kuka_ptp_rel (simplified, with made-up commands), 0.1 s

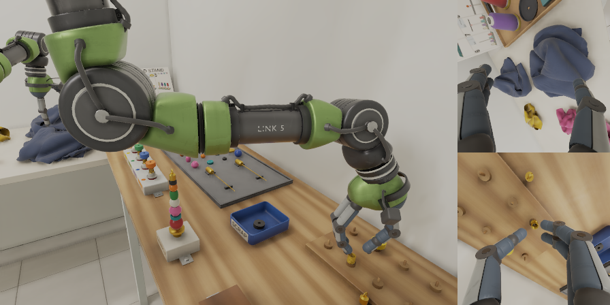R joints 57 2 88 -11 -56 -161, 308 -597 61, -3 9 -100, -30 95 9, 22, tips 0 -20 145, 12 19 146, -12 19 146. L joints 28 8 94 -6 -108 -8, 520 466 149, 49 27 -83, -80 -25 -55, 126, tips 0 75 145, 12 -74 147, -12 -74 147. Torso joints 812. Base. Camera -157 -542 419, 84 37 -40, 41 -91 1

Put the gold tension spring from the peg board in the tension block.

R: PTP_REL {A1 -0.07, A2 0.05, A3 -1.23, A4 -0.21, A5 1.15, A6 0.36}
R: GRIP(16.1)
R: SET_thumb({thumb_x 0.0, thumb_y 2.7, thumb_z -1.4})
R: SET_index({index_x 0.0, index_y -1.3, index_z -1.2})
R: SET_middle({middle_x 0.0, middle_y -1.4, middle_z -1.2})
